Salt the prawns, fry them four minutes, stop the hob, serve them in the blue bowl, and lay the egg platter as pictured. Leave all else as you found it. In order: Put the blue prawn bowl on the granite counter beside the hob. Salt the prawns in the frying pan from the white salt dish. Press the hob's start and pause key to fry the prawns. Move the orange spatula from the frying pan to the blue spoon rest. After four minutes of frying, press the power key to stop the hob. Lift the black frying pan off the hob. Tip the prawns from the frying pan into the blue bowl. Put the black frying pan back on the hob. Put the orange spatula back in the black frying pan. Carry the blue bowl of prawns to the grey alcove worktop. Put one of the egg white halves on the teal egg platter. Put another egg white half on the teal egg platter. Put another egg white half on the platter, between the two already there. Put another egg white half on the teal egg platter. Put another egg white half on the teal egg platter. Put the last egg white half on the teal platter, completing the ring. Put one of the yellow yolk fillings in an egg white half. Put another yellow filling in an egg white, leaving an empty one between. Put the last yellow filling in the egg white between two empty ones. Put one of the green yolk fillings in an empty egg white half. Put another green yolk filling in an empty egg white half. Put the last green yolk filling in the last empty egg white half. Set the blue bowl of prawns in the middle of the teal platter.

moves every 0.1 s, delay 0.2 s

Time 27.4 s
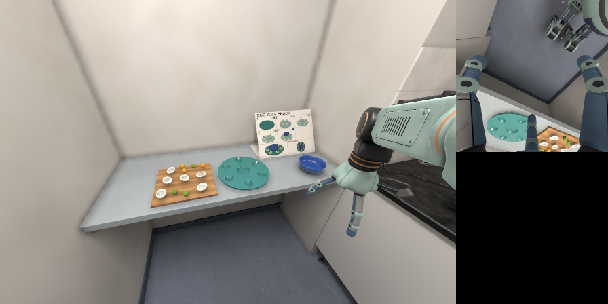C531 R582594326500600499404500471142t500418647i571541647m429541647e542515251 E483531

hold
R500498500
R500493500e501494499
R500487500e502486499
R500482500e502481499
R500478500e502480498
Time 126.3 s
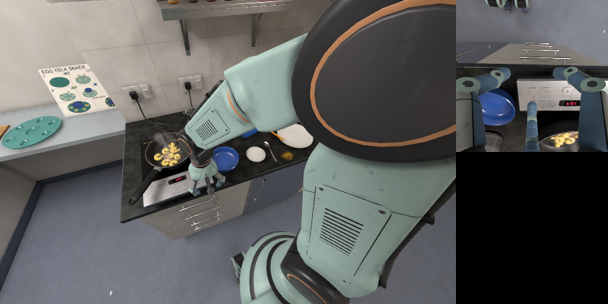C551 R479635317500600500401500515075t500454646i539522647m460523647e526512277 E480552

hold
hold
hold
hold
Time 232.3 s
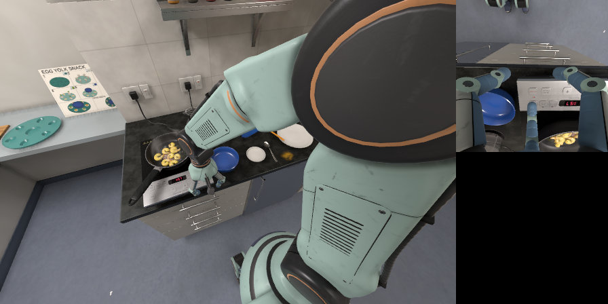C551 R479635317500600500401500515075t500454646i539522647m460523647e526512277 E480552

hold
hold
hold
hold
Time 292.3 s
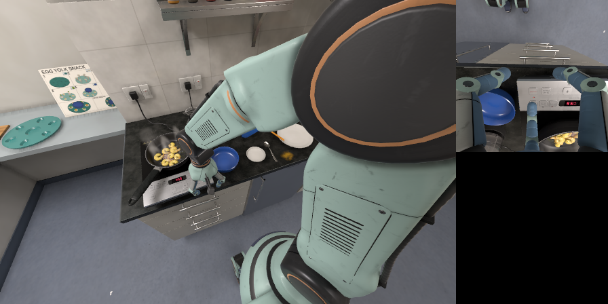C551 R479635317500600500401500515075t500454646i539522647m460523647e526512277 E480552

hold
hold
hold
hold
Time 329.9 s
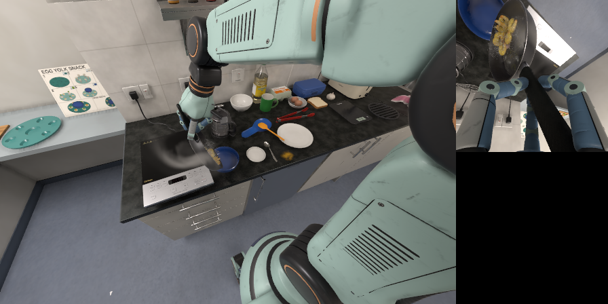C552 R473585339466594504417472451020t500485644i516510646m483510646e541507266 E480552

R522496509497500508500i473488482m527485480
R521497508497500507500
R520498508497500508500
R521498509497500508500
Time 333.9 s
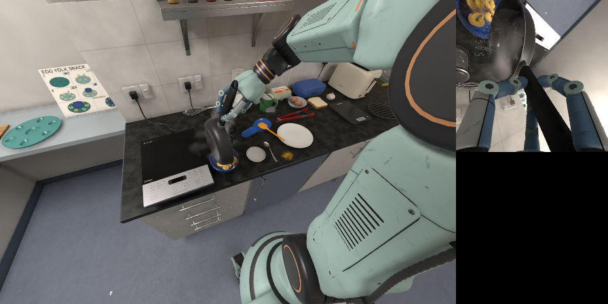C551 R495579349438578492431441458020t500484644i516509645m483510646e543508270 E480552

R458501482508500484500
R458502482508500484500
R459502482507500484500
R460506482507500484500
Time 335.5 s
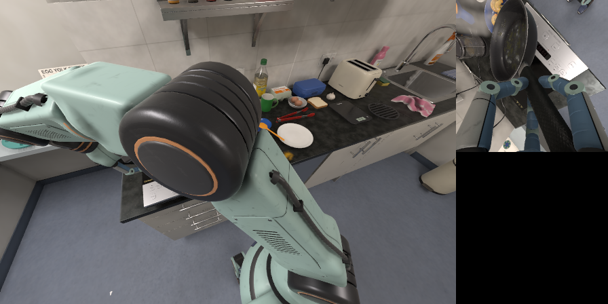C551 R430602322533588533424546453020t500485644i516511645m483511646e491529277 E480552

R496513499507484493500
R496514500507483493500
R497515501508484493500
R498515500508484492500
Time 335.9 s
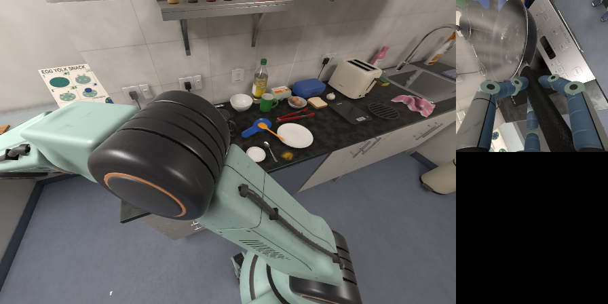C551 R426609321535580549441559445020t500485644i516510645m483511646e485532273 E480552

R499516501508484492500
R499515501508484493500
R499515501508484493500t499509496m527483478
R499517501507486494500
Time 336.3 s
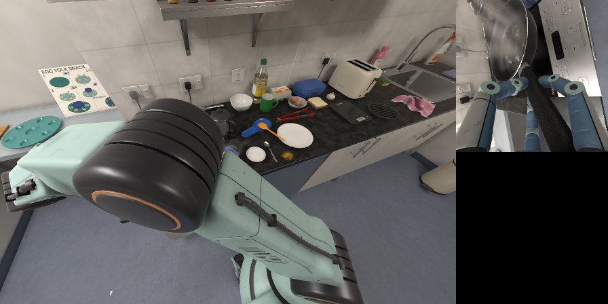C551 R425616323528571564463570439020t500486644i516511645m483511646e484533271 E480552

R499520500506489495500
R499522500505493497500
R500524500
R500520500
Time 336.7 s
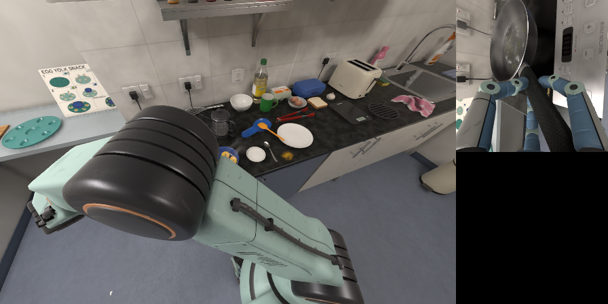C552 R424625324519564575482577439020t500486644i516511645m483511646e482534269 E480552

R500514499t499508496i477484483m526484481
R501508499502500498500t499504498i488491493m514492492
R501503500501500498500t500501500i500501500m500501500
Rt500498500i502501500m498502500
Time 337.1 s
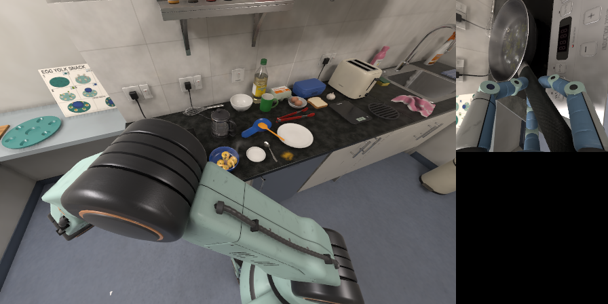C552 R424633324518562576484578440020t500485644i516510645m483510646e478538269 E480552

Rt500496500i504502500m497503500
R500501500t500486501i511505500m491506500
Rt500483502i513506500m489507500
Rt500488502i509504501m492504501
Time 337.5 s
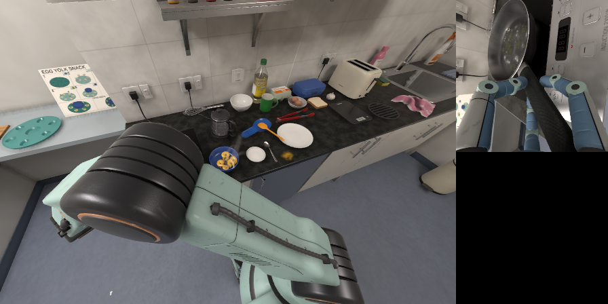C551 R424634324519561577485579441026t500483644i518513646m480512646e477539269 E480552

Rm497501500
Ri501500500
Rt500499500i500499500
hold
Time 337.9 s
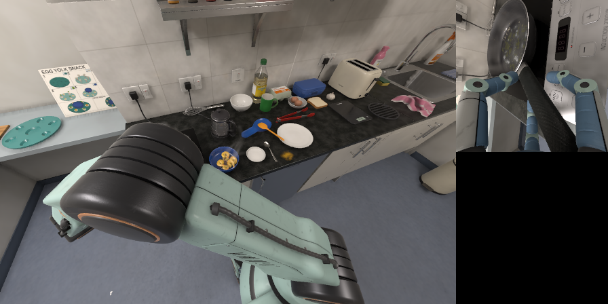C551 R424634324519561577485579440051t500467646i529518647m471517647e477539269 E480552

hold
hold
hold
R499500500
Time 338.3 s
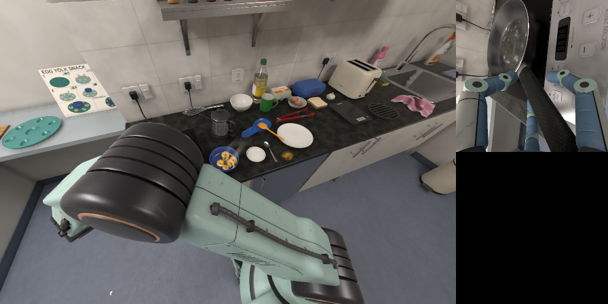C551 R424634324519561577485579440051t500466646i529517646m471517646e477539269 E480552

hold
hold
hold
hold
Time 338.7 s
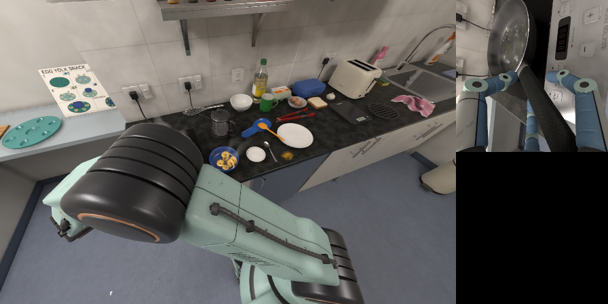C551 R424634324519561577485579440051t500466646i529517646m471517646e477539269 E480552

hold
hold
hold
hold
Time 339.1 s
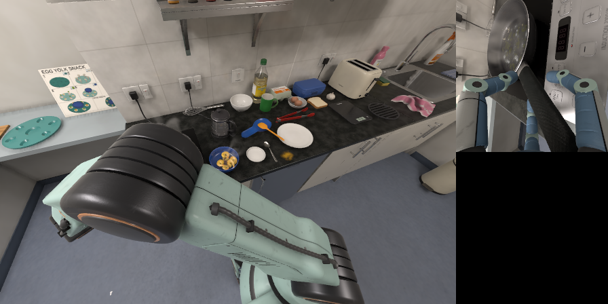C551 R424634324519561577485579440051t500466646i529517646m471517646e477539269 E480552

hold
hold
hold
hold
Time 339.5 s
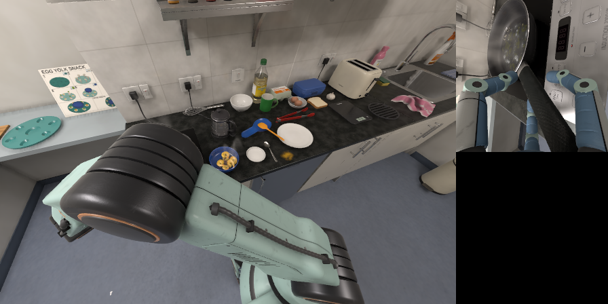C551 R424634324519561577485579440051t500466646i529517646m471517646e477539269 E480552

hold
hold
hold
hold
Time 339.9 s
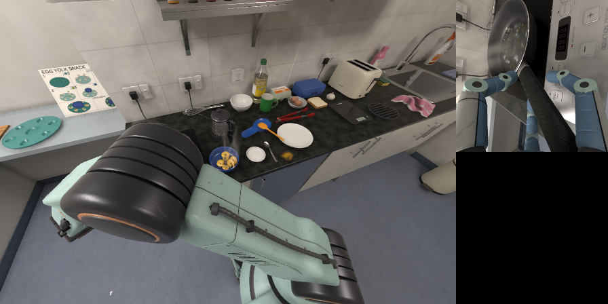C551 R424634324519561577485579440051t500466646i529517646m471517646e477539269 E480552

hold
hold
hold
hold
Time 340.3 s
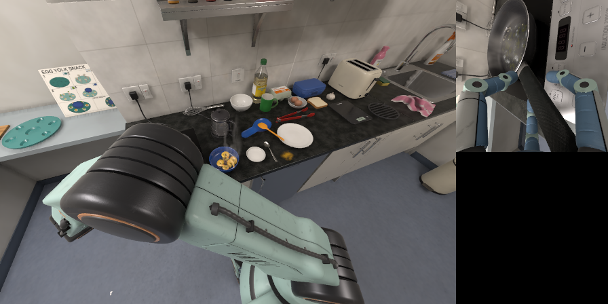C551 R424634324519561577485579440051t500466646i529517646m471517646e477539269 E480552

hold
hold
hold
hold
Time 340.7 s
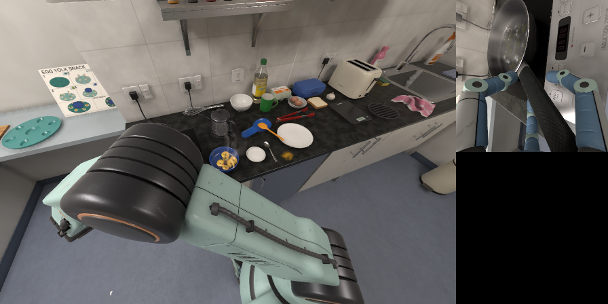C551 R424634324519561577485579440051t500466646i529517646m471517646e477539269 E480552

hold
hold
R500482503
R502464507500501500500t500505500i495497500m504497500
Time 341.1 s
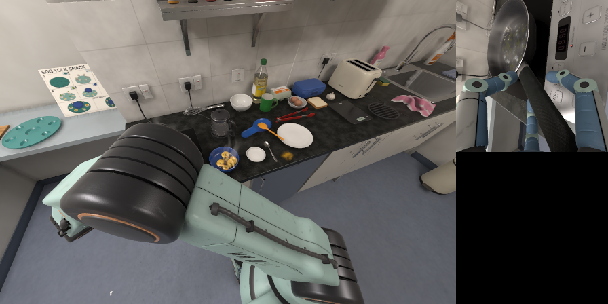C551 R424634324519561577485579440051t500466646i529517646m471517646e477539269 E480552

R507461511498503500500t500511500i490494500m510494500
R511467515495506500500t500511500i490494500
R515475518492510500500t500503499i496498499m504498499
R518481520491514501500t500510496i487493494m513493494
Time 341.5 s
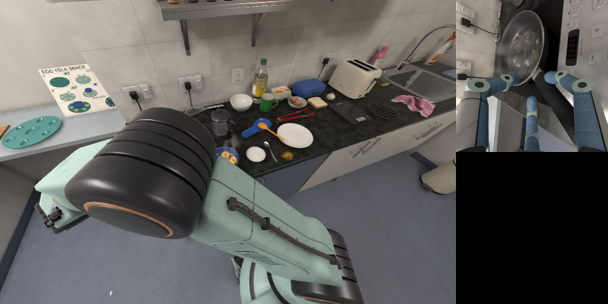C551 R424624326520562576485579440046t500469646i527516647m473516646e483533270 E480552

R521484521490515501500t500502499i496498499m503498499
R522485521489515500500t500508498i490494496m510494496
R522485522489515500500t500511496i486492493m514492493
R521486522489515500500t500498501i501501501m498501501
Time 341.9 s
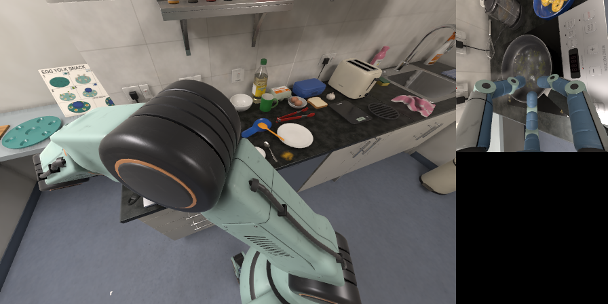C551 R433614334532572562471569434018t500481644i514508643m486509643e488530276 E480552

R522487521489516501500t500493503i509505505m491505505
R523487521489516501500t500492504
R523489521489515501500t500497502
R523491520489515501500
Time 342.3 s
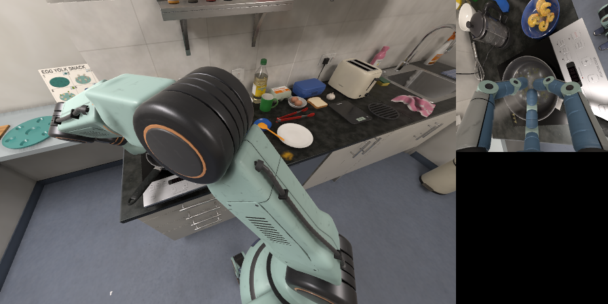C551 R443607343543581539455557432015t500482645i512507644m487507643e492531284 E480552

R523492519491515502500
R524492519492516504500
R524493518492516505500
R525494518492516505500
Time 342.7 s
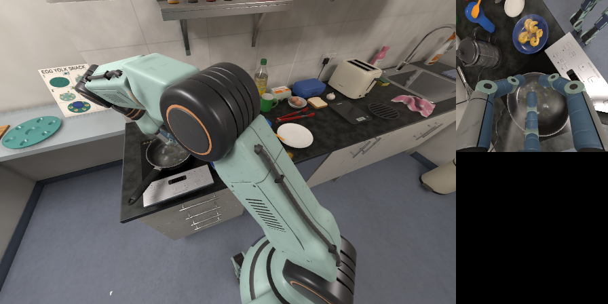C551 R452604350547586518440546435025t500479646i517510646m482510646e494533293 E480552

R525496517493516505500
R525497517493516505500
R525497516492516505500
R525498516492516505500
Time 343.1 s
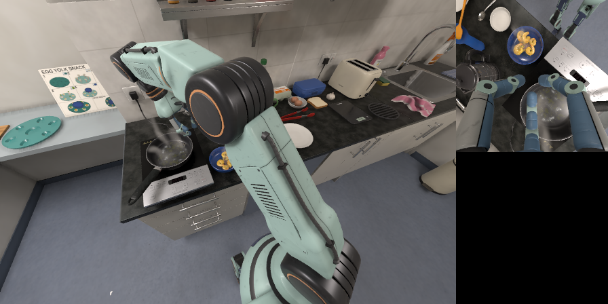C552 R464601358541591494420532449025t500479647i518510646m482510646e500534302 E480552

R525499515493516505500
R526500515493516506500
R526501514494516506500
R526502514496517507500
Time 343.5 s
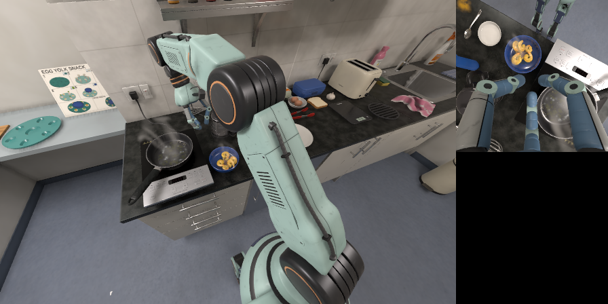C552 R475600364529592474407520468025t500479647i518510646m482510646e507537310 E480552

R526502514497517507500
R527503513497517507500
R527504512497517507500
R526504512497517507500
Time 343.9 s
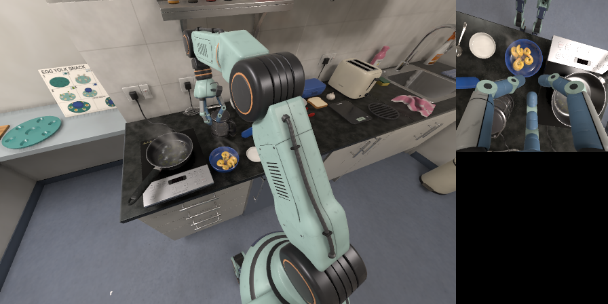C551 R486600370512592463401509492025t500479647i518510646m482510646e516537316 E480552

R526505512497517507500
R527506511498517507500
R527506510498517506500
R527507510497517506500
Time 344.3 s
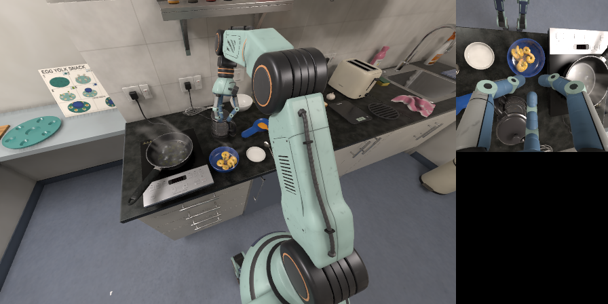C551 R497602375491590458402498518025t500479647i518510646m482510646e527536319 E480552

R527509510498517507500
R527509510499518507500
R528509509500518506500
R527510508501517505500
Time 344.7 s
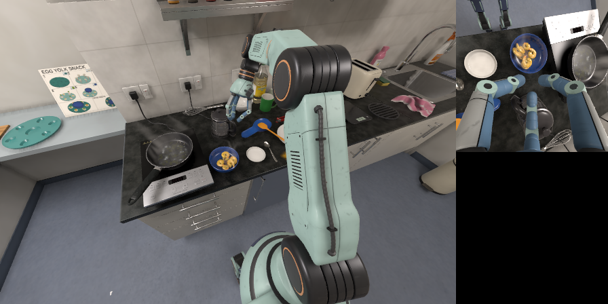C551 R506605379474587459409491540025t500479647i518510646m482510646e536535320 E480552

R526510507502517505500
R527511507502518505500
R527512507501518505500
R527513507501518505500
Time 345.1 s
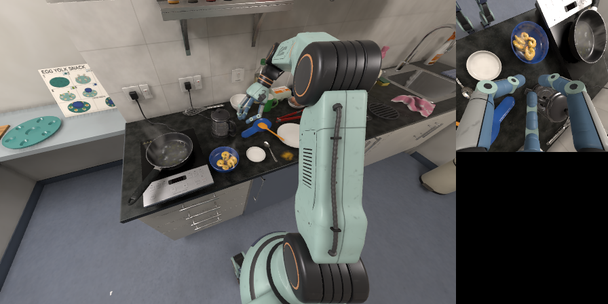C551 R519610384454584471426482565025t500479647i518510646m482510646e546532319 E480552

R527514506502518505500
R528515506502518505500
R527515505502517505500
R527517505502518505500
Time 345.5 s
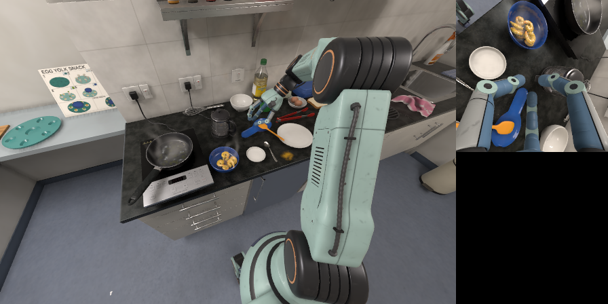C552 R531616387441580487449476583025t500479647i518510646m482510646e553531317 E480552

R527518504502518504500
R527518503502518503500
R527519503503518503500
R527520503503518503500
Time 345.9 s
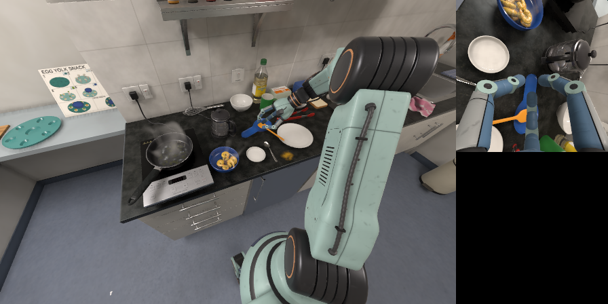C551 R543623390434575506475471592025t500479647i518510646m482510646e560531315 E480552

R527521503503519502500
R527521502503519502500
R526522501503518503500
R527523502502518502500
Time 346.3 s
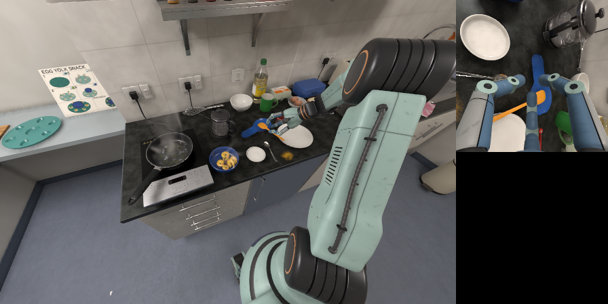C551 R553630392435572525499467594025t500479647i518510646m482510646e566531314 E480552

R527523502502519502500
R526523502503519502500
R525522501503517502500
R522518501502515502500
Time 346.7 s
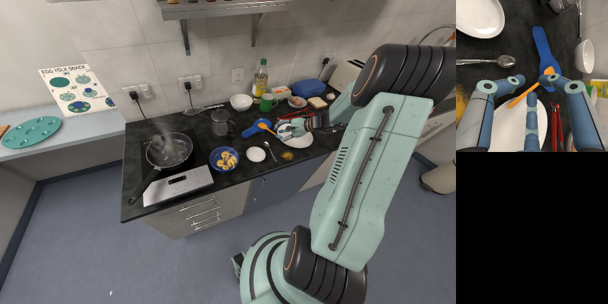C551 R566641393444568547530464588025t500479647i518510646m482510646e572533315 E480552

R513511501502509501500
R504504501501503500500
hold
hold
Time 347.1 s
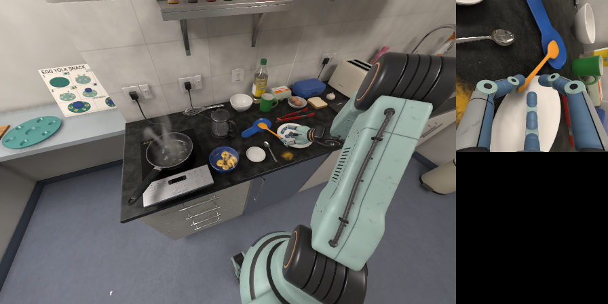C551 R575649394453564560549462579025t500479647i518510646m482510646e576537316 E480552

hold
hold
R495507507500499500500
R492514513500498500500
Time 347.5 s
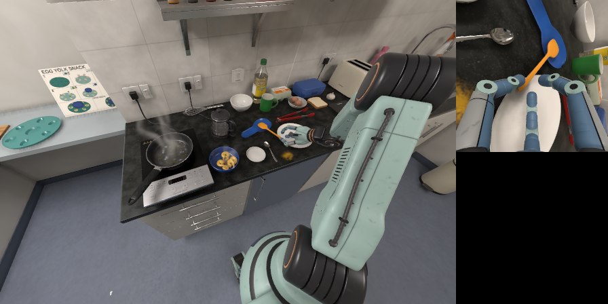C551 R576649394453564561549462578025t500479647i518510646m482510646e577537316 E480552

R491517514
R493514510
R496508505
hold
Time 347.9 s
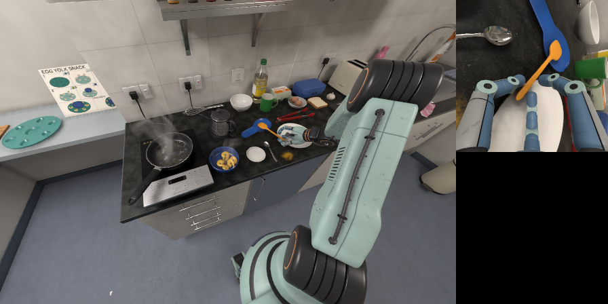C552 R573654398452564559547462579025t500479647i518510646m482510646e576541320 E480552

Rm496498502
Rt500506500i495497500m501496501
Rt500503500i499499500m499498501
Rt500505498i494497497m503495498
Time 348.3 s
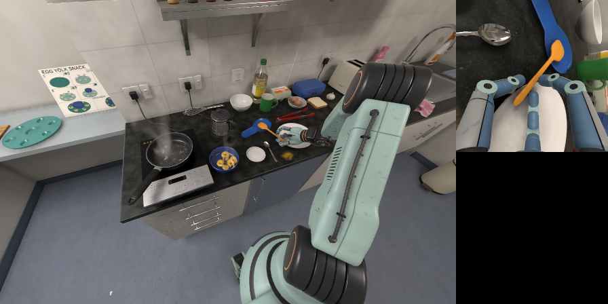C551 R572656400452564560547462579024t500479647i518510646m485512645e576543322 E480552

Rt500507496i491495495m507493496
Rt500508496i489494495m509491495
hold
Rt500506498
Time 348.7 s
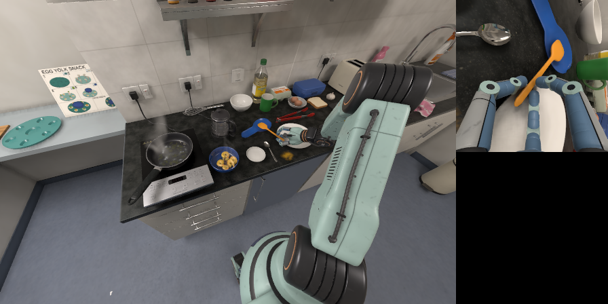C551 R572656400452564560548461579014t500484645i512507644m489511644e576543322 E480552

Rt500507498
Rt500507497
Rt500507497i496497498m503494498
Rt500507497
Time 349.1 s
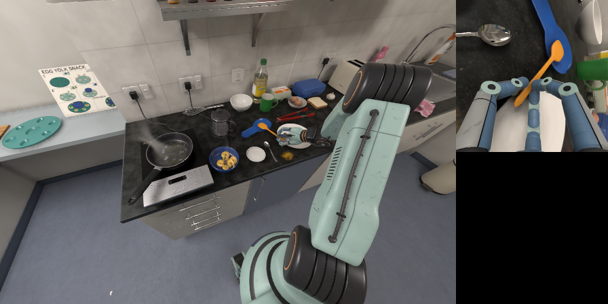C551 R572656400452564560548462579006t500486645i507504642m493508642e576543322 E480552

hold
hold
hold
hold
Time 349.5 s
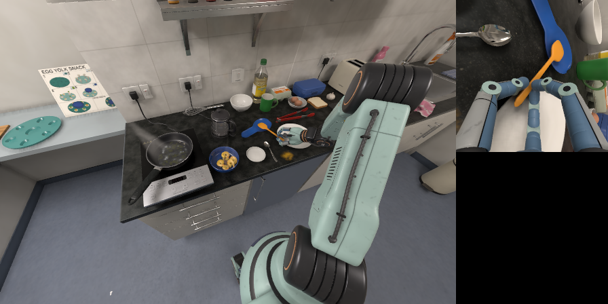C551 R572656400452564560548462579005t500486645i507504643m493508642e576543322 E480552

hold
hold
hold
hold
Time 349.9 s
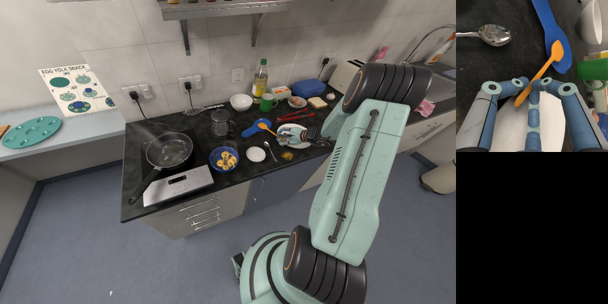C551 R572656400452564560548462579005t500486645i507504643m493508642e576543322 E480552

hold
hold
hold
R498485503
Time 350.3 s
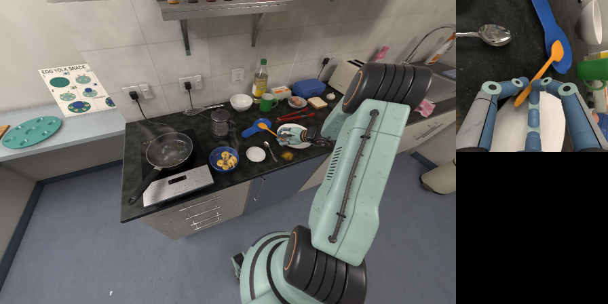C551 R572656400452564560548462579005t500486645i507504643m493508642e576543322 E480552

R496468506
R493461508i498499499m503495499
R490461511t500504498i501501501m502496499
R487462516
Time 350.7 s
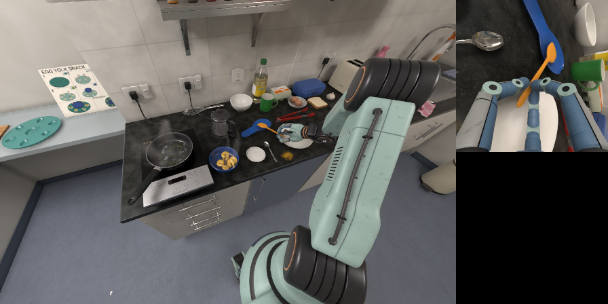C552 R571649401452564560548462579004t500487645i505503642m493508643e574539319 E480552

R485464518i499500500m504495498
R488461514t500501500i502501502m501497500
R490458507i502501501m501497499
R483460491501497501500t500502500i501501501m502497499
